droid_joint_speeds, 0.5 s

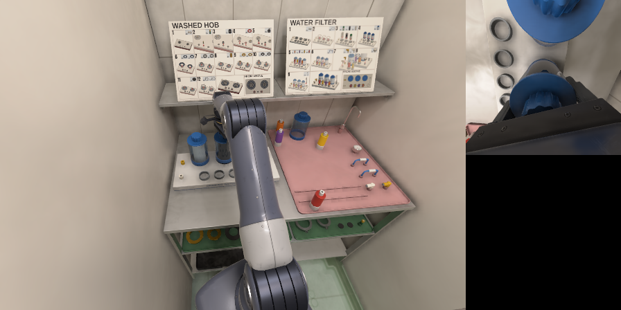R joints 13 58 47 0 75 -107, 655 -137 143, 0 0 -100, 100 6 0, 91. Torso joints 509. Base. Camera 15 118 738, 64 -30 -70, -43 -90 0

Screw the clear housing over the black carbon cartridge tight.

[0.00, 0.00, 0.00, 0.00, -0.01, 2.06, 0.23, 0.000, 0.000, 0.000, 0.000]
